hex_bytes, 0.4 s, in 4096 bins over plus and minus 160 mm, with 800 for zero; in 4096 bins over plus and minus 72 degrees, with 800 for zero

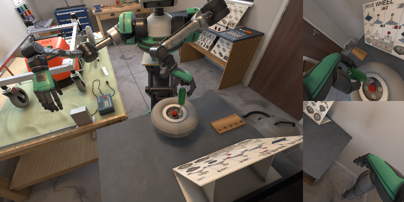R -448 408 471, 0 100 0, 39 0 -92, 95, tips 15 -8 124, 21 102 126, 4 102 125, -12 103 122, -27 100 104. L 112 433 497, -1 100 -1, -100 -1 2, 39, tips 15 -20 124, 23 -74 126, 6 -74 126, -10 -40 66, -21 -39 60. Base. Camera 690, -5 69 73, 100 7 0

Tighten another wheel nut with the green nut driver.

80080080080080080001B800800800800800800800800800800800800800800800800800800800800800B3C7FF7B780080084D80080084D800800800800800800800800800800
